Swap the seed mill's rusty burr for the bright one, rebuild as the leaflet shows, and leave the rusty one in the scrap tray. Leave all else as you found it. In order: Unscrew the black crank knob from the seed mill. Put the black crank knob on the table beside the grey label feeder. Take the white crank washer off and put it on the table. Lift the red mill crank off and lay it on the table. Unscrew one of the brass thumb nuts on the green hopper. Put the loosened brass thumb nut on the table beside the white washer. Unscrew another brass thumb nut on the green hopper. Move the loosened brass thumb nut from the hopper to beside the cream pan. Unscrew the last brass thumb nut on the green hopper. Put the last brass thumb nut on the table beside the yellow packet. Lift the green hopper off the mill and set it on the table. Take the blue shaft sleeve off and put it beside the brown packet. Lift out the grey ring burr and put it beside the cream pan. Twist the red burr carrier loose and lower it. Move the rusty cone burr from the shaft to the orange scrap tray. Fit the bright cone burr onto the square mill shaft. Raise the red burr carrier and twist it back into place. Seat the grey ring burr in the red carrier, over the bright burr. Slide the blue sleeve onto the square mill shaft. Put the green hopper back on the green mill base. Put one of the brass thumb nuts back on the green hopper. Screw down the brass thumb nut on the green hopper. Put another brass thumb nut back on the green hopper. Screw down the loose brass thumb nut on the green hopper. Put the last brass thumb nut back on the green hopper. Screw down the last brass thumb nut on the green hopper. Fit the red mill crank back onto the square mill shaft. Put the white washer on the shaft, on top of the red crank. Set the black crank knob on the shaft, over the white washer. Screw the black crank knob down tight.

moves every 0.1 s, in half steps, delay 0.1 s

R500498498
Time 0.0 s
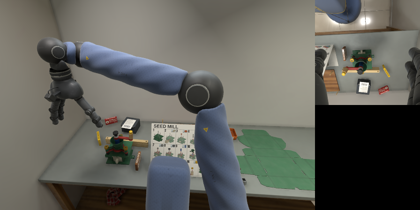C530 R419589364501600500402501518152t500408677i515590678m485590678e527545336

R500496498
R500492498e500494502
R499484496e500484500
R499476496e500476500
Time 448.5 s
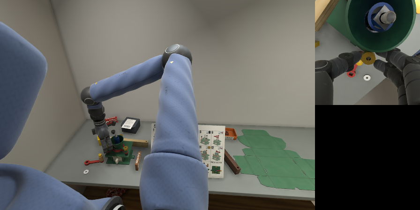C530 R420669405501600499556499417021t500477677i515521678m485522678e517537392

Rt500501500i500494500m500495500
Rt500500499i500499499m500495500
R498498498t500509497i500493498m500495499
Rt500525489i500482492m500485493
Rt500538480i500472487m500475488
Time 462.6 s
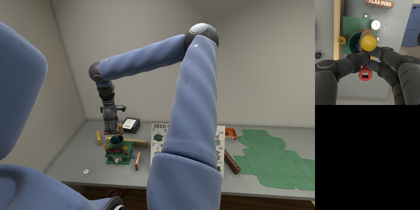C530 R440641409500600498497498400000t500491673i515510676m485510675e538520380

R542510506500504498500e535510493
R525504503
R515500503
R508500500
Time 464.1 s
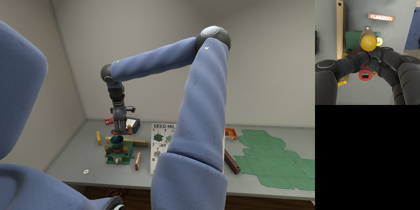C530 R448644411501600498495498400000t500491673i515510676m485510675e544522379

R496518499
R498518498
R498514498
R498510498
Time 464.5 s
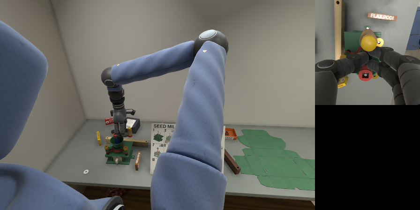C530 R447649411501600498495498400000t500491673i515510676m485510675e543525381

R498506498
R497504496
hold
R496498499
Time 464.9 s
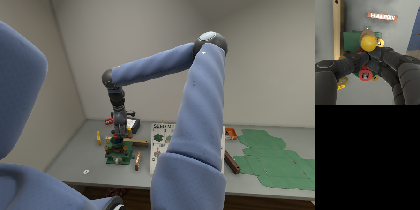C530 R447650411501600498495498400000t500491673i515510676m485510675e543526382

hold
hold
R498502498
R498508498
R498508498
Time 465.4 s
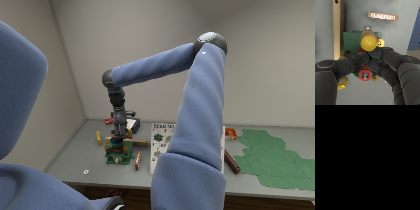C530 R447651411501600498495498400000t500491673i515510676m485510675e543527382

R498504498
hold
hold
R496498499
hold
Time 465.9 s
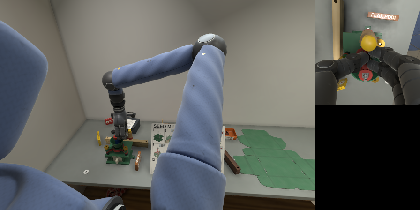C530 R447652411501600498495498400000t500491673i515510676m485510675e543527382

hold
Rt500519489i500485493m500485493
Rt500500499i500501499m500501499
Rt500486503i500512502m500512502
Rt500483504i500514503m500514503
Rt500484504i500514503m500514503
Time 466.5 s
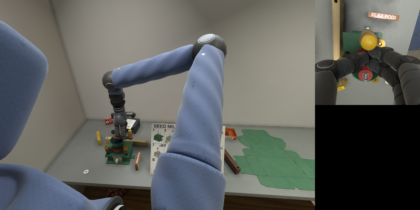C530 R447652411501600498495498400006t500486674i515514676m485514676e543527382

Rt500493501i500506501m500506501
Rt500499500
hold
R498492498
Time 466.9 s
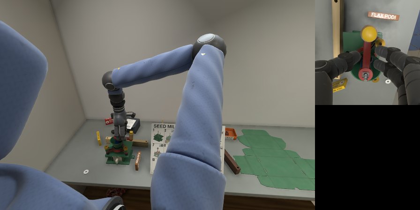C530 R447652411501600498495498400025t500475676i515523678m485523678e543527382

R497484496
R497472496e504484491
R497460496e504476487
R493446497e501472486
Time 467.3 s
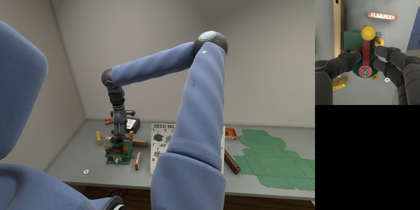C530 R447647411501600498495498400025t500476676i515523678m485523678e543523380

R486442492498502500500e495470487
R468462484
R448486475500500500500
R431510466
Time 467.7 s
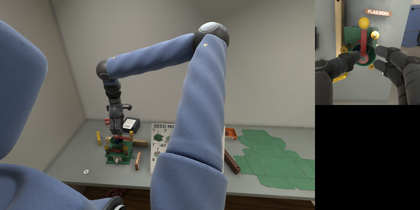C530 R441639407500600498494498400025t500476676i515523678m485523678e539519379

R419526460
R419546460
R424564461e431542535
R428572463e431546533
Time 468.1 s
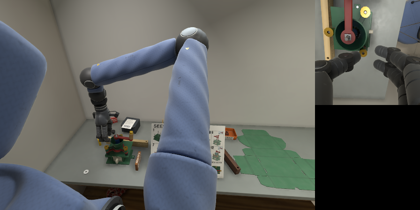C530 R424649399501600498494498400025t500476676i515523678m485523678e524525386

R430574462502502502500
R433574466
R434576466
R434578466
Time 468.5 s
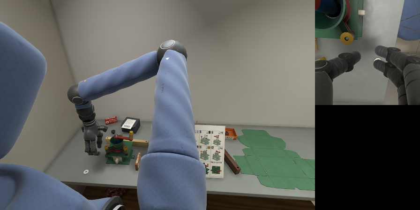C530 R409666392501600498493498400025t500476676i515523678m485523678e507537393

R435580468e428558520
R442574472
R450564473
R461550479
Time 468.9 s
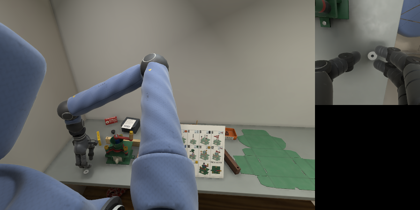C530 R396683385501600498493498400025t500476676i515523678m485523678e492549397

R470536483
R479522488
R488512492
R495504497
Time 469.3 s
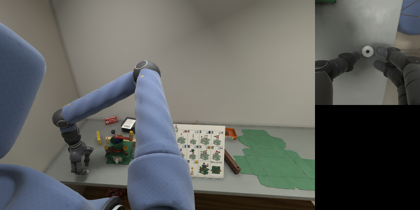C530 R391689383501600498493498400025t500476676i515523678m485523678e486554398

hold
R500498498
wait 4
R502498500
hold
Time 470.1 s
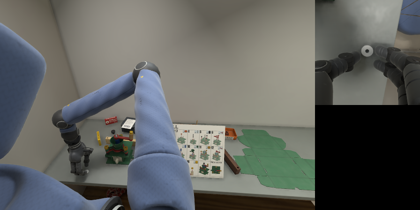C530 R391690383500600499494499400025t500476676i515523678m485523678e486554398

hold
hold
R500506498
R500512498502500500500
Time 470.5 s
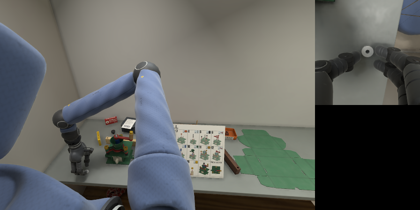C530 R392690383500600499494499400025t500476676i515523678m485523678e486555398

R498516498
R497518496
R499516496
R500510498
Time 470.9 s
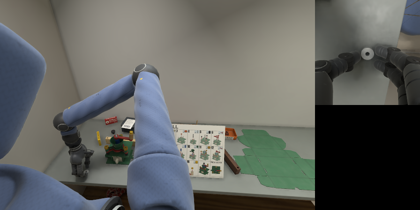C530 R391694383501600499494499400025t500476676i515523678m485523678e485558398

hold
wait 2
Rt500504500i500495500m500496500
hold
Rt500504500m500496500
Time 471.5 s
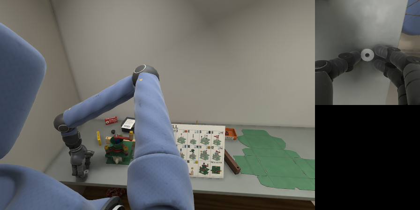C530 R391695383501600499494499400022t500477676i515521678m485522678e485558398

Rt500504500i500495500m500496500
Rt500504500i500495500m500496500
Rt500504500m500496500
Rt500504500i500495500m500496500
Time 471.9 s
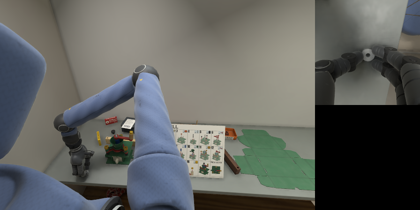C530 R391695383501600499494499400012t500482676i515516678m485517678e485558398

Rt500504500i500495500m500496500
Rt500499500i500495500m500496500
Ri500500499m500496500
Rm500495500
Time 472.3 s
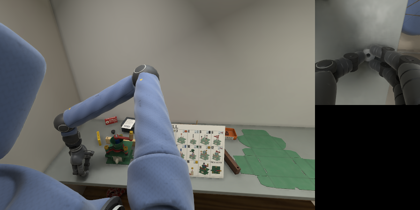C530 R391695383501600499494499400006t500484676i515512679m485513678e485558398

Rt500508497i500494497m500495498
Rt500522490i500483493m500486493
Rt500531484i500476489m500479488
R500498498t500530483i500475488m500478488
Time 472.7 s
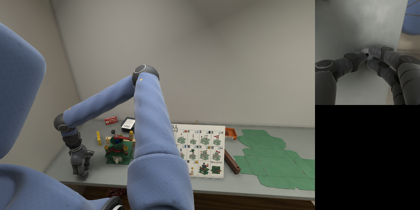C530 R391695383501600499493499400001t500487675i515510677m485510677e485558398

R500494498t500533480i500472486m500475486
R500486498t500535478i500471484m500473485
R500478498
R500474498
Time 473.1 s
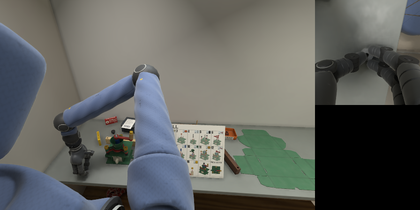C530 R392693383501600499494499400000t500487675i515510678m485510677e486556398

R498476498e504482497
R498482498
hold
hold
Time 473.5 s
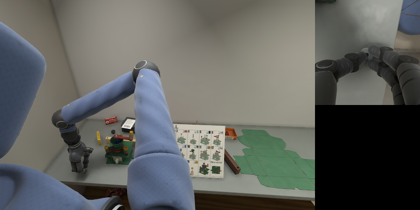C530 R391689383501600499494499400000t500487675i515510678m485510677e486553397

R500498498
hold
R504494499
R509486504
R518472511
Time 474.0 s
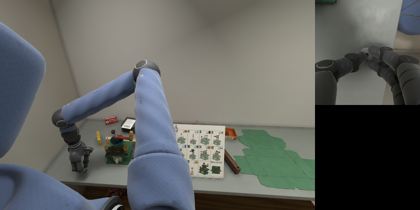C530 R392687384501600499493499400000t500487675i515510678m485510677e487552397

R528458517
R539444523
R548432530
R553424533e564444484
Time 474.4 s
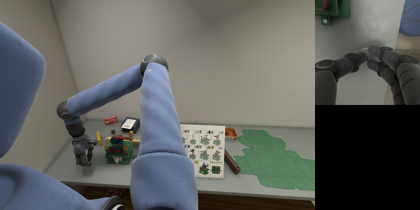C530 R401676389500600500493500400000t500487675i515510678m485510677e498544396

R555422534e565442480
R556422536e567448479
R558422536e567452477
R558424538e564452474
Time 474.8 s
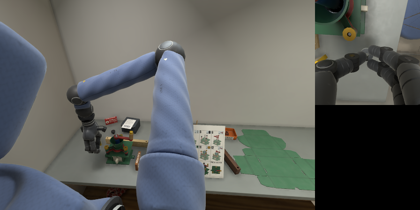C530 R414658397500600499494500400000t500487675i515510678m485510677e514531391

R558428538e562456472
R558436538e556464473
R558448538e552472476
R549468532e542484484
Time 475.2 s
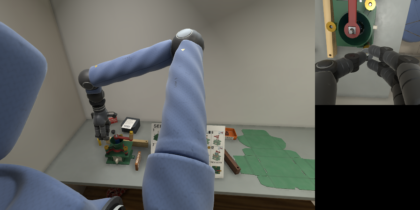C530 R427645406500600499494499400000t500487675i515510678m485510677e528522384

R539486525
R528498519
R517502513
R509500506
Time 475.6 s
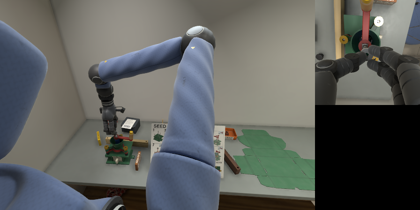C530 R435643411500600499494499400000t500487675i515510678m485510677e533522383

hold
hold
hold
hold
hold
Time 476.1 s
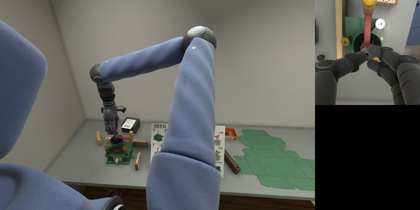C530 R435643411500600499493499400000t500487675i515510678m485510677e534521383

hold
R495500497
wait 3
R498502498
R498508500
